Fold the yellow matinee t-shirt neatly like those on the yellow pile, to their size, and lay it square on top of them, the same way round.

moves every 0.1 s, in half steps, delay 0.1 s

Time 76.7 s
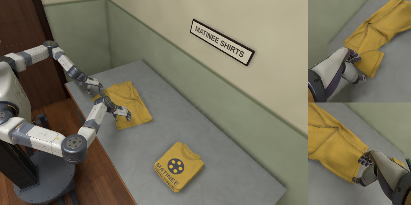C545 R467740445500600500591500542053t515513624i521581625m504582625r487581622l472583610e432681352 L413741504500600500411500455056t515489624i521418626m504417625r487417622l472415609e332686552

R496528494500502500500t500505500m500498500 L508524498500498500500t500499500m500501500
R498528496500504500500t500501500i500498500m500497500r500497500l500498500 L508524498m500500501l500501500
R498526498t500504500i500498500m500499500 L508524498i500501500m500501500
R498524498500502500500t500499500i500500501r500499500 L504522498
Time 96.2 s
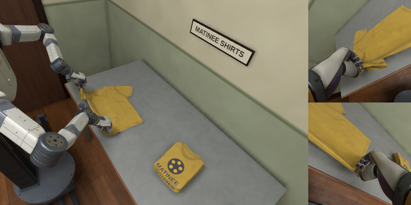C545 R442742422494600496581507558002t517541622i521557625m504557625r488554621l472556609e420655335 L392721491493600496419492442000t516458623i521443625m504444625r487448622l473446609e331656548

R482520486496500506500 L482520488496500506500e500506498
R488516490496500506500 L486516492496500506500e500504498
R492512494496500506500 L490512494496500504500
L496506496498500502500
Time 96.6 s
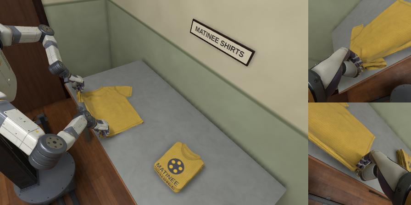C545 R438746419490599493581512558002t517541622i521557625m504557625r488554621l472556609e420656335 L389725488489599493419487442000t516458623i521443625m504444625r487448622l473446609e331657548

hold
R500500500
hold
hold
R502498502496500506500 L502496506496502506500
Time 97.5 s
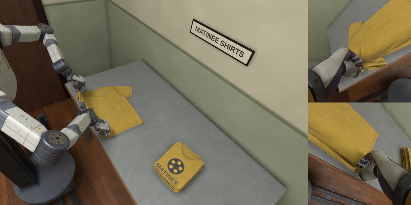C545 R438746420480597486579524556002t516541622i521557625m504557625r488554621l472556609e422654339 L391725491480597487420477445000t516458623i521443625m504444625r487448622l473446609e331654549

R508498504490502514500 L528502526490500512500
R506498506490502514500 L530506526492500512500
R506498504490500514500 L532508526492502512500
R508498506490500514500 L532514524492502512500
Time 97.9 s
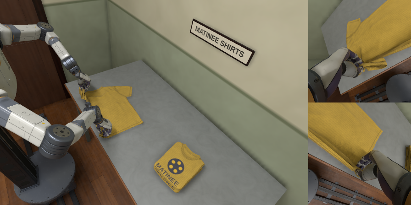C545 R439746421470593480577536553001t516541622i521557625m504557625r488554621l472556609e426652344 L397726496472594481422466447000t516458623i521443625m504444625r487448622l473446609e332652549

R508498504490502514500 L534516525492502512500e518494494
R508500506490502514500 L534518523492502512500e524496490
R508502506490502514500 L534520525492502510500
R508504506490502514500 L532524520492502510500
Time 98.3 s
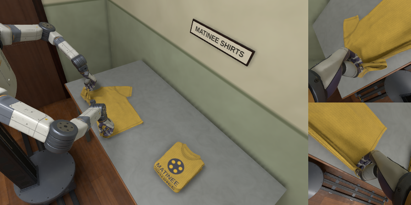C545 R441745422460588474573548549001t516541622i521557625m504557625r488554621l472556609e428652350 L403729501463590476425456451000t516458623i521443625m504444624r487448622l473446609e336652547

R508504504490502514500 L530528520492500512500
R508506506492500514500 L530530518494500512500
R508506506492500514500 L530530518494502512500
R508504506490502514500 L526532514492502512500
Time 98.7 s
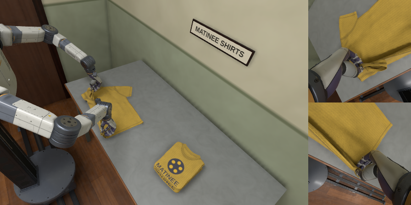C545 R442746423451581469568558545001t516541622i521557625m504557624r488554621l472556609e429653356 L409735504455585472429447454000t516458623i521443625m504444624r487448622l473446609e342655543

R508504504490502514500 L524532514492502512500
R506506504490502514500 L522532514492502512500
R506508506492502514500 L522528512494502510500
R506508504492502514500 L520528510494500512500
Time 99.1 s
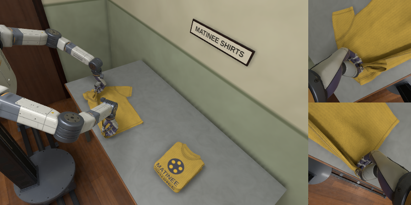C545 R443747424443574464562568539001t516541622i521557625m504557624r488554621l472556609e429655363 L414742507447578467433438459000t516458623i521443625m504444624r487448622l473446609e348658537

R506506504490502514500 L516528510494500512500
R506506504490500514500l500499500 L514528510492502512500
R506506506492500514500 L514524508492502512500
R506508504492502514500 L512520506494502512500
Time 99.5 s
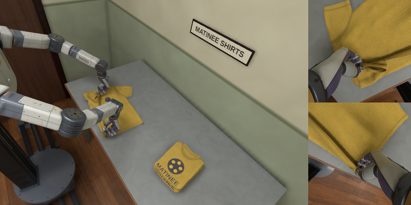C545 R444748424435565460555576534001t516541622i521557625m504557624r488554621l472555609e429658371 L417747509440571463439430463000t516458623i521443625m504444624r487448622l473446609e355662529

R506508504492502512500 L508516504494502512500
R504504502494500508500
L500502502
hold
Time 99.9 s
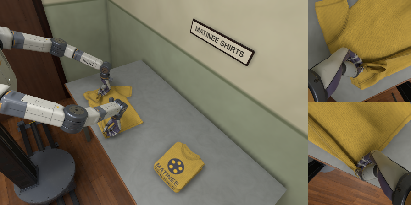C545 R445749425431559458550581530001t516541622i521557625m504557624r488554621l472555609e428660376 L417749509436566462443425466000t516458623i521443625m504445624r487448622l473446609e359664523

R498500500
hold
hold
R500500498502500498500 L500500500502500498500
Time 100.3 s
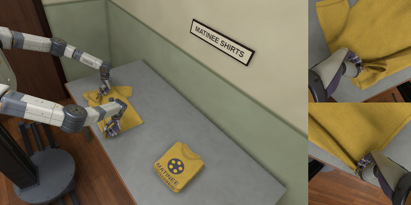C545 R444749425431559458550581531001t516541622i521557625m504557624r488554621l472555609e428660376 L417749509436567462443426466000t516458623i521443625m504445624r487448622l473446609e359664524

R498496498e504486488 L498498498502500496500t500493497i499507498m501501499r500499500l500499500
R496494498502500496500t500505499i500497499m500499500r500501500l500502500 L496496498502500496500t500500499i500502499m500498500r500495500l499495500
R496494498502502496500t499496501i500502500m500504501r500506500l500507500 L496494498502500496500t499509501i500495500m500493501r500490500l499492500
R498496498502500496500t499491502i500506501m500506501r500509500l500508500 L496496498502500496500t499511501i500494500m500493501r500490500l500494499
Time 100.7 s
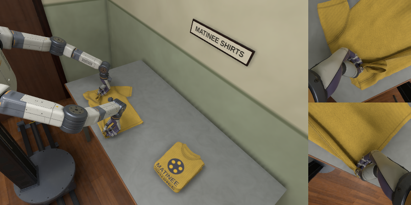C545 R444748424432561459552579532002t516540623i521557625m504557625r488555621l472557609e429658373 L417748509438569463441428464003t515461623i521443625m504442625r487444622l472442609e357663526

R498496498504500496500t499488502i500507501m500507501r500509500l500509500 L496496498502500496500t499512502i500492501m500493501r500492500l500491500
R496496498504500496500t499489501i500507500m500506500r500508500l500508500 L496498498502500496500t500508501i500494500m500495500r500494500l500492500
R496496498502500496500i500505500m500504500l500506500 L496496498502500496500t500506500i500494500m500495500r500494500l500491500e494490512
R496496498502500496500t500495500i500505500m500505500r500505500l500506500 L496496496502500496500m500496500r500495500
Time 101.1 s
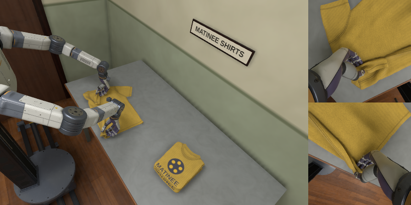C545 R443747424434564460555577533022t515528624i521565625m504565625r488566621l472568609e429657370 L416748508440572464438430463023t515472624i521434625m504434625r487434622l472432609e355662529

R496496498502500496500t500496500i500505500m500505500r500505500l500505500 L496496498502500496500t500504500i500495500m500495500r500495500l500495500
R496496498502500496500t500495500i500505500m500505500r500505500l500505500 L494498498502500496500t500504500i500496500m500496500r500496500l500496500
R498496498502500494500t500496500i500504500m500504500r500504500l500504500 L496498498504500496500t500504500i500496500m500496500r500496500l500496500
R502498500506500490500t500497500r500503500 L502498502506500492500
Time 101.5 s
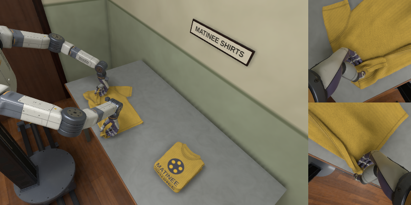C545 R443747424437567461557574535033t515523624i521571625m504571625r488571621l472574609e430655368 L415747508442574466436433462033t514477624i521429625m504429625r487428622l472426609e353661531

R506498502508500486500t500497500i500502500m500502500r500502500l500502500 L506498504508500486500t501503500i500498500m500498500r500498500l500498500
R508498504510500484500t500498500 L508498504510500484500
R508498506510500484500t500498500i500502500m500502500r500502500l500502500 L508500504510500484500i500499500m500498500r500498500l500498500
R508498506510500484500 L508500506510500484500i500499500r500499500
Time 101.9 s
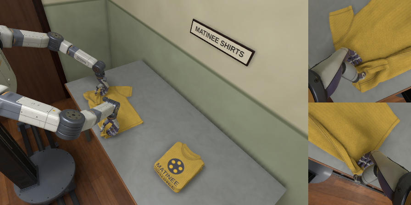C545 R444747425444576466565565539038t515520624i521573625m504573625r488574621l472576609e430654363 L417747509450582471430443458038t515480624i521427625m504427625r487426622l472424609e350660534

R508500506510500484500t500498500i500502500m500502500r500502500l500502500 L508500504508500484500t500502500i500498500m500498500r500498500l500498500
R510500504510500484500 L508500504508500482500
R508500504510500484500t500498500m500502500r500501500l500502500 L508500504510500484500t500502500m500499500r500498500
R508500504510500484500r500501500 L508502504510500484500i500499500m500499500l500499500
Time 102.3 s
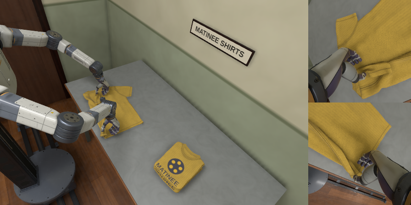C545 R447747426454584472572554544042t515519624i521575625m504575625r487575621l472578609e429653359 L419747510461589477424454454041t515481624i521425625m504425625r487424622l472423609e347659537

R508500504510500484500t500498500i500502500r500502500 L508502506510500484500t500502500i500499500m500498500l500498500
R508502504510500484500 L506502506510500484500i500499500r500499500e490496510
R506502504510502484500 L508502504508500484500m500499500
L506500502504500490500
